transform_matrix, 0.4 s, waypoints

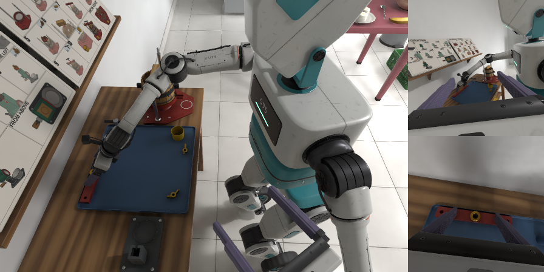R 731 -161 47, 59 -17 -79, -27 -96 1, 114. L 291 280 416, 35 -93 -7, -94 -35 -3, 128. Base. Camera 410 475 918, -12 -62 -78, -98 22 -2
right matrix: 0.762 -0.272 0.588 0.731 -0.212 -0.962 -0.171 -0.161 0.612 0.006 -0.791 0.047; gripper: 0.114
left matrix: -0.006 -0.936 0.351 0.291 -0.077 -0.350 -0.934 0.280 0.997 -0.033 -0.070 0.416; gripper: 0.128
base: 0.000 0.000 0.000

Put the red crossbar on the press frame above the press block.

right matrix: 0.756 -0.272 0.595 0.735 -0.213 -0.962 -0.169 -0.162 0.619 0.001 -0.785 0.038; gripper: 0.050
left matrix: -0.007 -0.936 0.353 0.290 -0.077 -0.351 -0.933 0.280 0.997 -0.033 -0.070 0.416
